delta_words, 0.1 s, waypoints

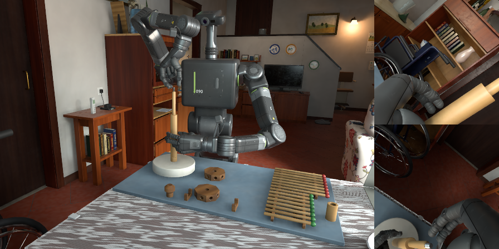R -51 103 1057, 24 97 -11, -88 26 39, 25, tips 15 27 125, 23 67 125, 6 67 125, -10 40 66, -22 39 60. L -47 309 1052, -59 0 81, 81 0 59, 40, tips 15 -19 124, 23 -74 126, 6 -75 125, -10 -40 66, -21 -39 60. Base. Camera 476, 0 24 97, 100 -1 0

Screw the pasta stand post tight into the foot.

R right 0 ccw 1 close 1t499501499i501500500r500500500l500499499 L right 1 away 1 ccw 5 open 1t500500500m500499500r500500499l500500500 B500500500
